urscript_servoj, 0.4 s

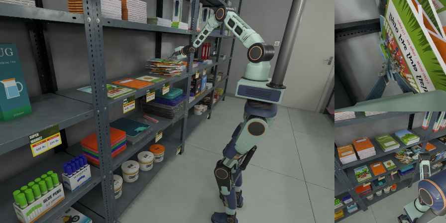R joints 26 49 -2 85 -43 -26 123, 788 -302 1078, 90 -14 -41, -41 6 -91, 0. Torso joints 430. Base. Camera -38 1193 1263, 44 -82 -38, -87 -49 5
servoj([0.4586, 0.8633, -0.0292, 1.4815, -0.7557, -0.4487, 2.1555])
rq_move(255)
set_torso([0.430])
set_base([0.000, 0.000, 0.0000])

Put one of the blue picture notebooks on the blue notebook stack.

servoj([0.4743, 0.7914, -0.0538, 1.6419, -0.7136, -0.5282, 2.0906])
set_base([0.000, 0.000, -0.0001])
